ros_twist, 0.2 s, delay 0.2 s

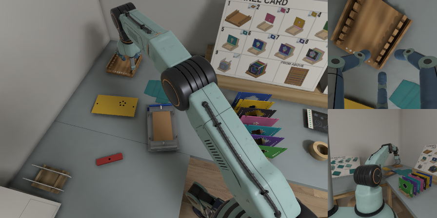R 671 -292 75, 24 -16 -96, -90 -40 -16, 49, tips 0 -32 147, 28 16 146, -28 16 146. Base. Camera 169 139 638, 33 -45 -83, -81 -59 0

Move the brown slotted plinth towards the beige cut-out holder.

twist: {linear: {x: -0.001, y: -0.013, z: -0.077}, angular: {x: 0.00, y: 0.00, z: 0.00}}
gripper: {position: 0.049}
thumb: {thumb_x: 0.000, thumb_y: 0.000, thumb_z: 0.000}
index: {index_x: 0.000, index_y: 0.000, index_z: 0.000}
middle: {middle_x: 0.000, middle_y: 0.000, middle_z: 0.000}
cmd_vel: {linear: {x: 0.000, y: 0.000}, angular: {z: 0.00}}
